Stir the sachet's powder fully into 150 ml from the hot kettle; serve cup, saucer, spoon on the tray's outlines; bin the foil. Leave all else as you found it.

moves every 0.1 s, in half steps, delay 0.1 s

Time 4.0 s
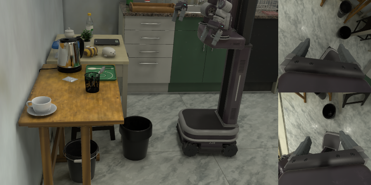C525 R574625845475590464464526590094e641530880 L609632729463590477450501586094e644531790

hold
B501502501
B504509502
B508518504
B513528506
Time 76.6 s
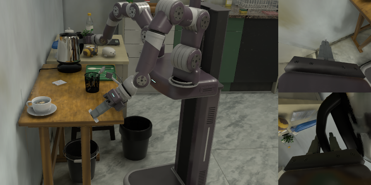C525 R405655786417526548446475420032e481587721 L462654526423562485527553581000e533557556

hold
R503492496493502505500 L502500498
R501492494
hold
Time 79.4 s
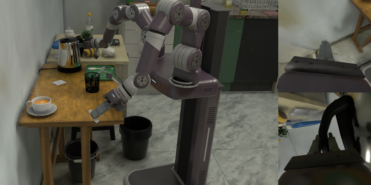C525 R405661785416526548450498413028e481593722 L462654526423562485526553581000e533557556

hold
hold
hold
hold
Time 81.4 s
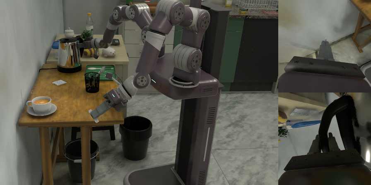C525 R405661785416526548450498413028e481593722 L462654526423562485526553581000e533557556

hold
hold
hold
hold
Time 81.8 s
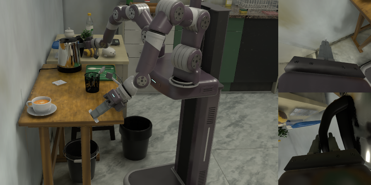C525 R405661785416526548450498413028e481593722 L462654526423562485526553581000e533557556

hold
hold
hold
hold
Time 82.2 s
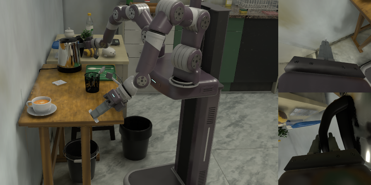C525 R405661785416526548450498413028e481593722 L462654526423562485526553581000e533557556

hold
hold
hold
hold
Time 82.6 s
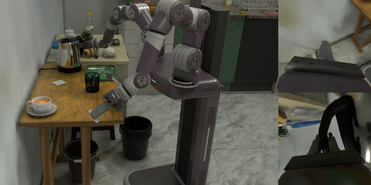C525 R405661785416526548450498413028e481593722 L462654526423562485526553581000e533557556

hold
hold
hold
hold
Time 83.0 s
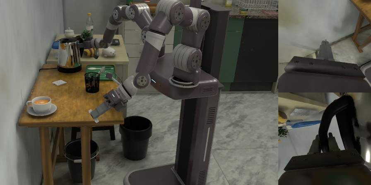C525 R405661785416526548450498413028e481593722 L462654526423562485526553581000e533557556

hold
hold
hold
hold
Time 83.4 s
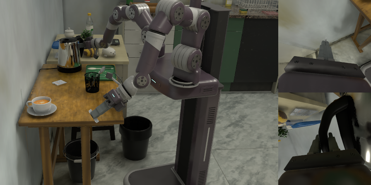C525 R405661785416526548450498413028e481593722 L462654526423562485526553581000e533557556

hold
hold
hold
hold
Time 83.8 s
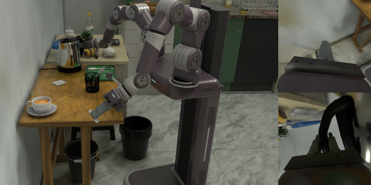C525 R405661785416526548450498413028e481593722 L462654526423562485526553581000e533557556

hold
hold
hold
hold
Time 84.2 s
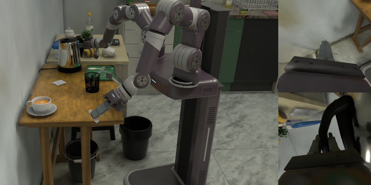C525 R405661785416526548450498413028e481593722 L462654526423562485526553581000e533557556

hold
hold
hold
hold
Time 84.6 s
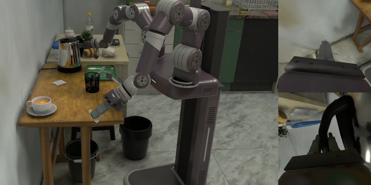C525 R405661785416526548450498413028e481593722 L462654526423562485526553581000e533557556

hold
hold
hold
hold
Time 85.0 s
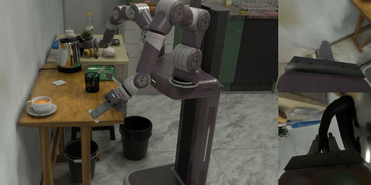C525 R405661785416526548450498413028e481593722 L462654526423562485526553581000e533557556

hold
hold
hold
hold
